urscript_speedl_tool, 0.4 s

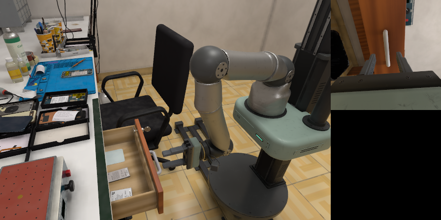R 4 579 524, -95 1 -30, -1 -100 0, 50. Camera 614, 0 57 82, 100 0 0

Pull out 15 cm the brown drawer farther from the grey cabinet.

speedl(in_tool([0.000, 0.002, -0.084, 0.00, 0.00, 0.00]), a=5)
rq_move(140)
